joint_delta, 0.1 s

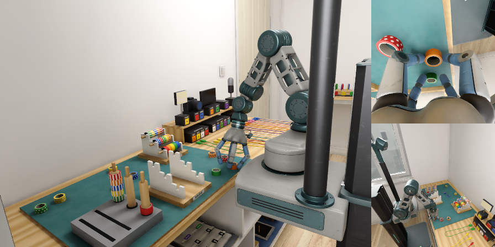R joints 96 -80 24 134 -21 20 -127, 341 -127 820, 9 33 -94, -50 83 24, 57, tips 0 -39 158, 41 0 157, 0 37 157, -38 0 157. Torso joints 578. Base. Camera -181 799 1294, 61 -75 -26, -78 -62 -7

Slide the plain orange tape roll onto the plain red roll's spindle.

R500500500500500500500497t500502500i499500500m500497500r502500500 B500500500
